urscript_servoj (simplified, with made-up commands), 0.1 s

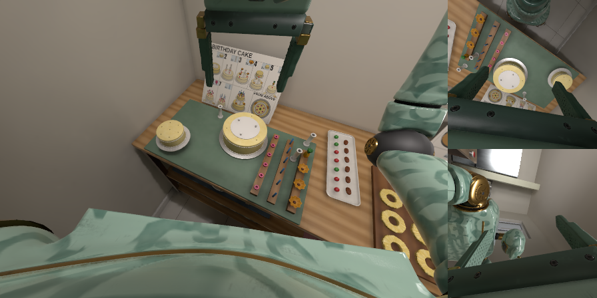R joints 64 16 0 91 -51 140 3, 284 -288 620, -96 22 16, 4 -46 89, 110. L joints 139 12 -103 99 164 -101 110, 349 3 463, -1 0 -100, 0 100 0, 110. Torso joints 410. Base. Camera 113 9 613, 53 7 -84, 12 -99 0
right: servoj([1.1251, 0.2819, -0.0045, 1.5886, -0.8892, 2.4364, 0.0592])
right: rq_move(0)
left: servoj([2.4184, 0.2156, -1.7926, 1.7201, 2.8666, -1.7575, 1.9160])
left: rq_move(0)
set_torso([0.410])
set_base([0.000, 0.000, 0.0000])

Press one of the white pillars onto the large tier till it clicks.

right: servoj([1.1107, 0.4645, -0.0720, 1.6825, -1.2410, 2.5986, -0.0701])
left: servoj([2.4158, 0.2167, -1.7938, 1.7219, 2.8634, -1.7557, 1.9151])
set_torso([0.411])
